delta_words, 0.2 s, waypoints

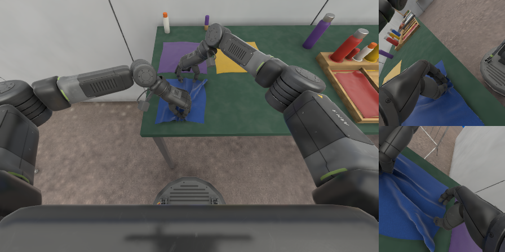R -6 492 503, -2 100 0, -99 -2 11, 43, tips 15 18 124, 24 75 125, 6 76 125, -10 40 66, -21 39 59. L -32 499 313, 2 100 0, -99 2 11, 0, tips 16 -38 123, 22 -50 125, 6 -43 124, -10 -43 56, -22 -42 51. Base. Head 0 57. Camera 1314, 0 88 47, 100 0 0

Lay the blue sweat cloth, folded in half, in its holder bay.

R right 2 down 1 near 1 open 1t500500500i500500500m500500500r500500499l500500499 L down 1t503474488i498513494m499511493r500500500l501501501 B500500500
